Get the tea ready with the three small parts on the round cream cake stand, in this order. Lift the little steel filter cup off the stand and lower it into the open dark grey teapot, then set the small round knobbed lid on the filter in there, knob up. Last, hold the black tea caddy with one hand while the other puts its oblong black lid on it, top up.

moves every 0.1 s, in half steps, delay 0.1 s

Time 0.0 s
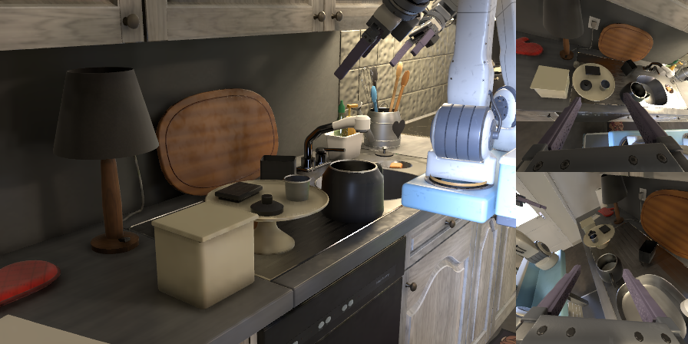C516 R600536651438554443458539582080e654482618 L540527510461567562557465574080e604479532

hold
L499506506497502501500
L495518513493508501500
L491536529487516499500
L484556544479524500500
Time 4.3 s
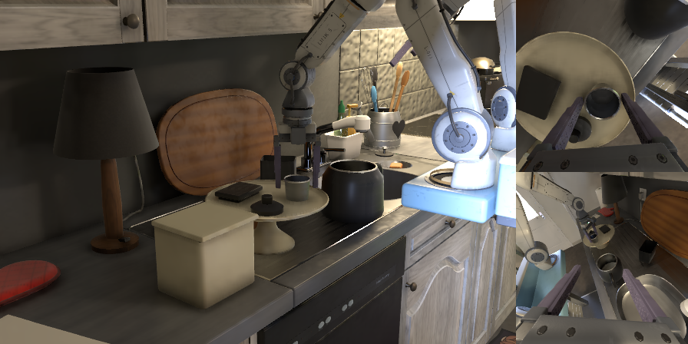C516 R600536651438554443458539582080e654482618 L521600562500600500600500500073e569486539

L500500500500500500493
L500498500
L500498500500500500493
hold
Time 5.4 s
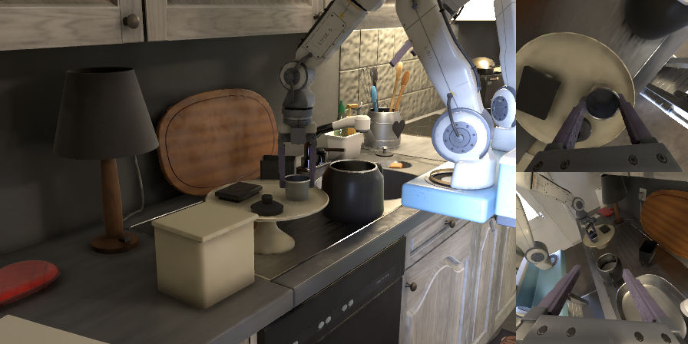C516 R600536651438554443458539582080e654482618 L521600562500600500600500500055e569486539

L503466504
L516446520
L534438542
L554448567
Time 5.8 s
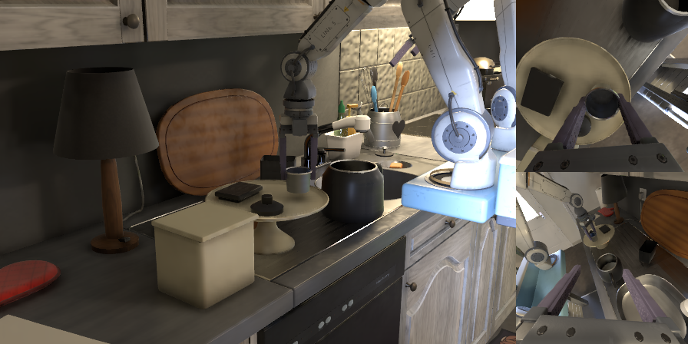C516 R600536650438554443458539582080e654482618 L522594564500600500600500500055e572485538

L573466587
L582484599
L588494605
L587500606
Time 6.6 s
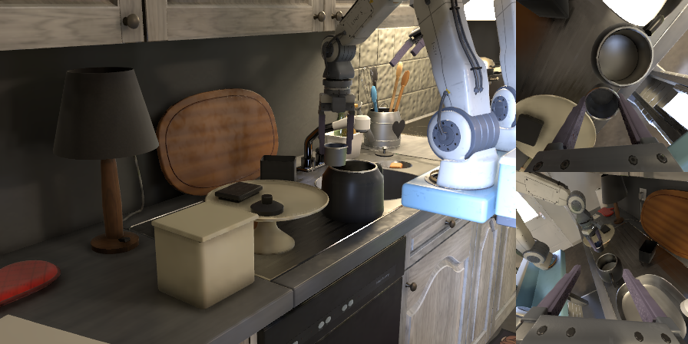C516 R600536650438554443458539582080e654482618 L549589596500600499600500500055e583483546

L573502587
L555500565
L536500543
L519500524
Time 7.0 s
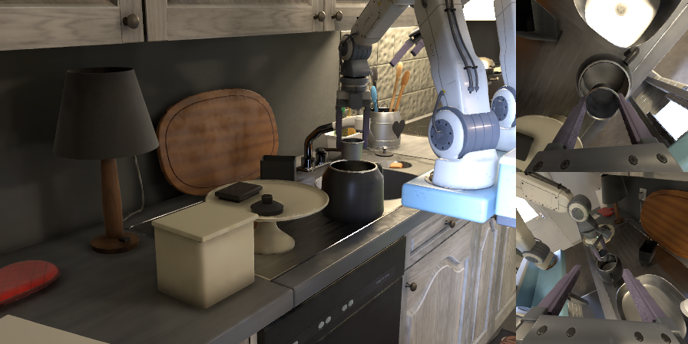C516 R600536651438554443458539582080e654482618 L561589610500600500600500500055e586485554

hold
L504500505
hold
hold
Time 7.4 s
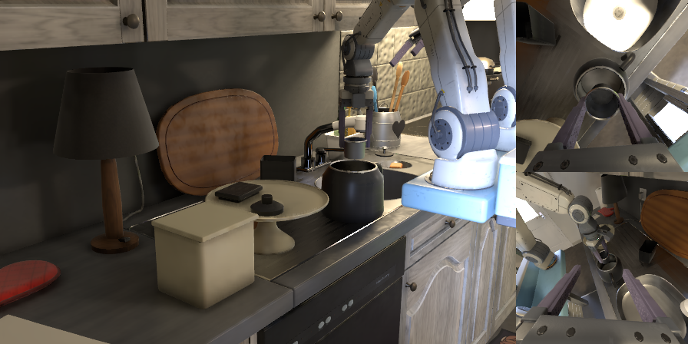C516 R600536651438554443458539582080e654482618 L562589612500600500600500500055e586486556

hold
L497514496
L495532493
L493560492
L493582492
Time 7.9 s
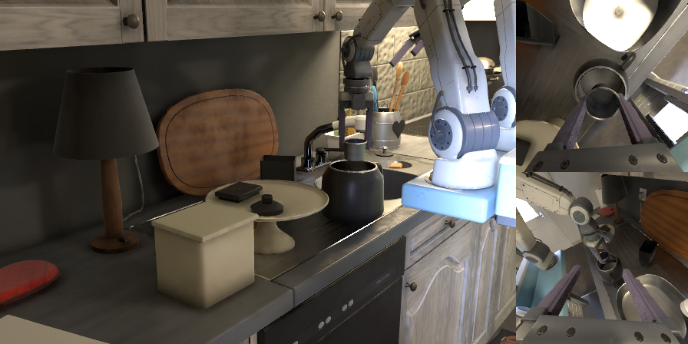C516 R600536651438554443458539582080e654482618 L562593612500600500600500500055e585487557

L496596495
L497602496
L501602498
L500598500
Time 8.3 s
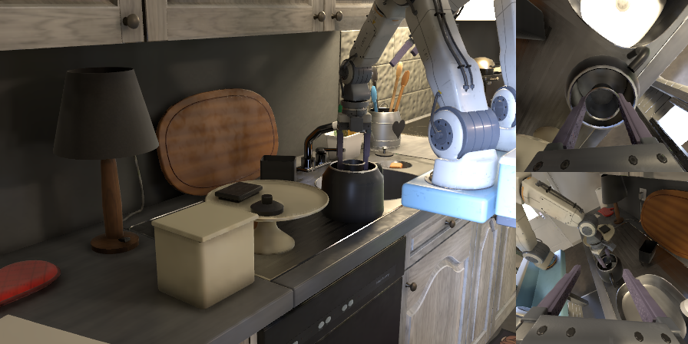C516 R600536651438554443458539582080e654482618 L561606611500600500600500500055e582491564

L500582500
L500562500
L500544500
L500532500
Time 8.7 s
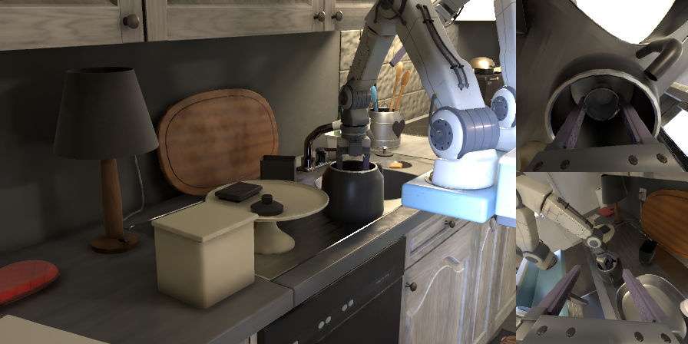C516 R600536651438554443458539582080e654482618 L561621611500600500600500500055e578497572

L500524500
L500516500
L500510500
hold
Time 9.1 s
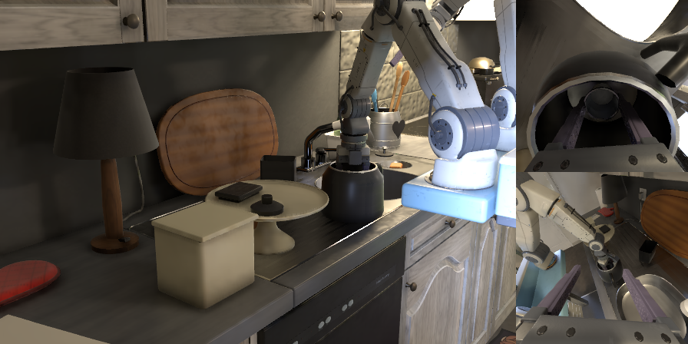C516 R600536651438554443458539582080e654482618 L561626611500600500600500500055e577500575

hold
L500502500500500500513
hold
hold
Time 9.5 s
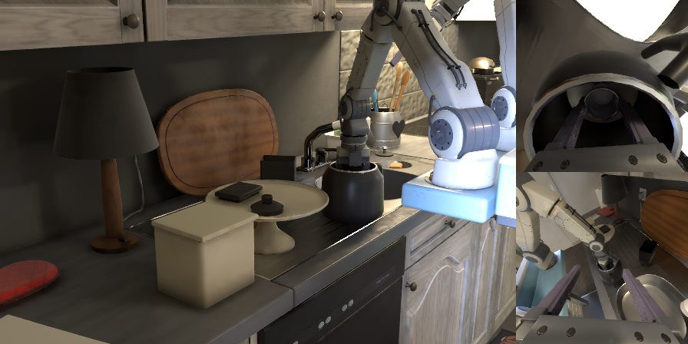C516 R600536651438554443458539582080e654482618 L561627611500600500600500500067e577500576

hold
L500496500
L500482500
L501464498
L501434498
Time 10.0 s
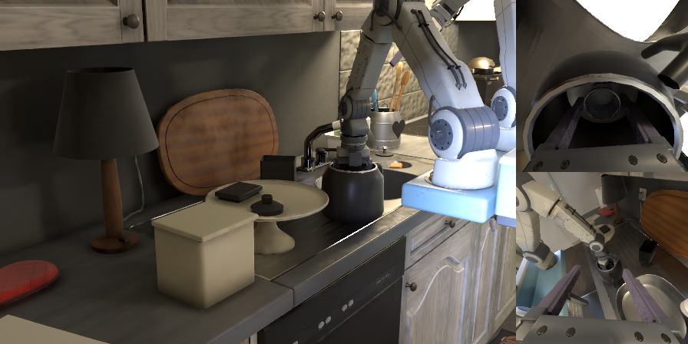C516 R600536651438554443458539582080e654482618 L561626611500600500600500500068e577500575

L500410500
L500386500
L500374500
L499380497
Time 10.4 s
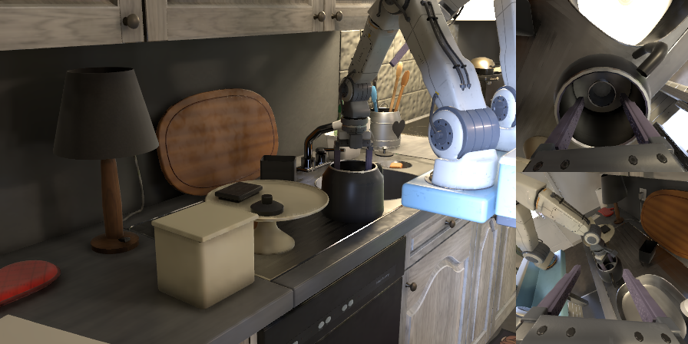C516 R600536651438554443458539582080e654482618 L561612611500600500600500500068e581493567

L495394493500500500493
L477416471
L457434446498500499493
L435454420
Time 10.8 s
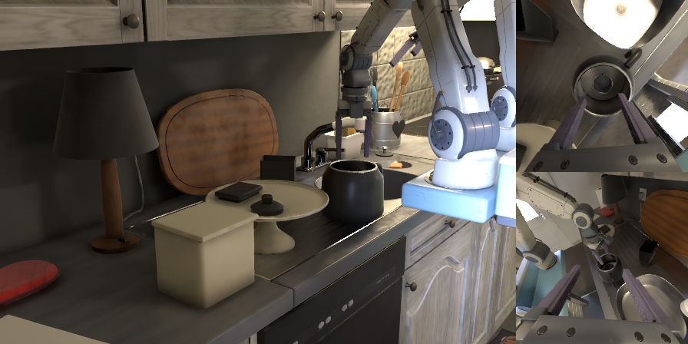C516 R600536651438554443458539582080e654482618 L560594610500600501600500500061e585486556

L422468406500500500493
L416480396
L413484394
L411490393
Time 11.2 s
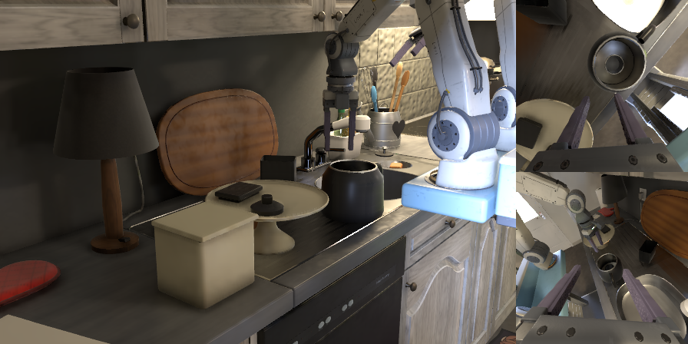C516 R600536651438554443458539582080e654482618 L548587595500600501600500500047e584483545

L411494393497500501500
L412502391
L412506391
L412514391
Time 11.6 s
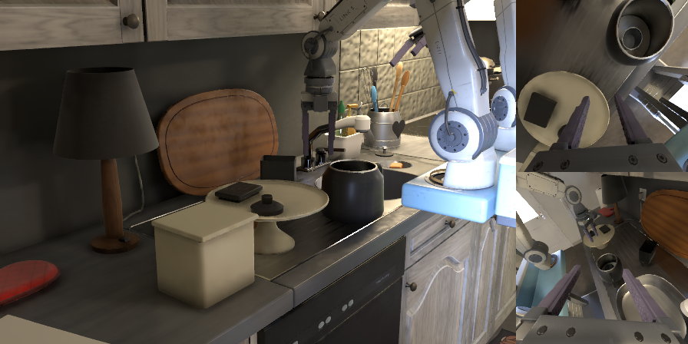C516 R600536651438554443458539582080e654482618 L533586577501600501600499500047e581482539

L411518393
L413524394
L414528396
L420530402
